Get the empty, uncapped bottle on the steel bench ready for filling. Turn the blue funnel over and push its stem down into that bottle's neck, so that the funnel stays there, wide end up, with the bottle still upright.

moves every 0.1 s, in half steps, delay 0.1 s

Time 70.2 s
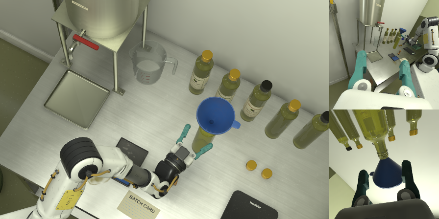C570 R551893368565496576424499565072e471832333 L347853370592514538538499408072e345822290

R467502462
R485500480
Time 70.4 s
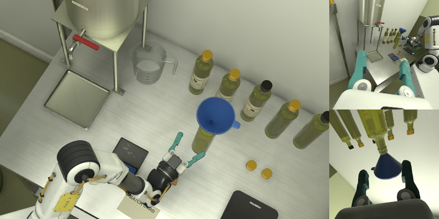C570 R548894364565496576424499565072e471831332 L347853370592514538538499408072e345822290

hold
R499498497
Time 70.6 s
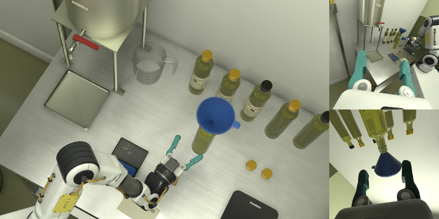C570 R547894363565495576424499565072e470831331 L347853370592514538538499408072e345822290

hold
hold
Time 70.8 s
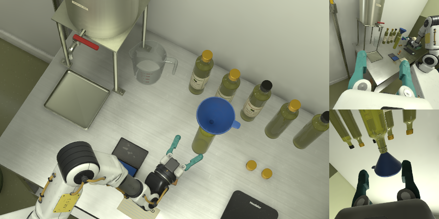C570 R547894363565495576424499565072e470831331 L347853370592514538538499408072e345822290

hold
hold
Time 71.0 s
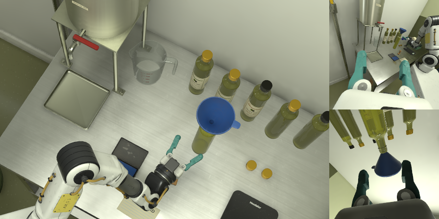C570 R547894363565495576424499565072e470831331 L347853370592514538538499408072e345822290

hold
hold
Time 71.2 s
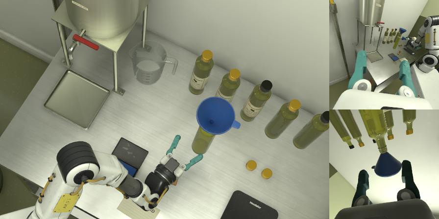C570 R547894363565495576424499565072e470831331 L347853370592514538538499408072e345822290

hold
hold
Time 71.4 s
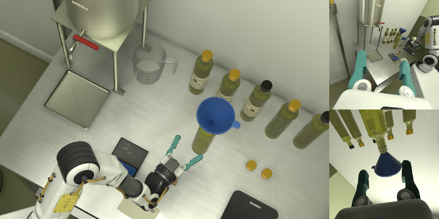C570 R547894363565495576424499565072e470831331 L347853370592514538538499408072e345822290

done
